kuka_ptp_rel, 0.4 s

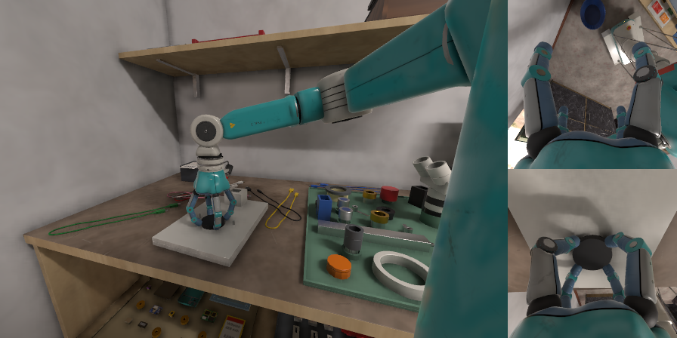R joints 65 61 -72 92 -96 76 68, 489 -318 35, 0 2 -100, -91 40 1, 52, tips 0 -32 123, 32 0 123, 0 33 123, -33 0 123. L joints 100 77 -57 104 -59 115 -15, 373 303 397, -5 0 -100, 28 -96 -2, 126, tips 0 73 123, 73 0 123, 0 -73 123, -73 0 123. Torso joints 446. Base. Head -49 14. Camera 138 -70 269, 64 -73 -25, -75 -66 0

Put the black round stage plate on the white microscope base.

R: PTP_REL {A1 -0.07, A2 -0.04, A3 -0.04, A4 0.06, A5 -0.10, A6 -0.08, A7 0.10}
R: GRIP(37.4)
L: PTP_REL {A1 0.00, A2 0.05, A3 0.02, A4 0.05, A5 0.03, A6 -0.01, A7 0.01}
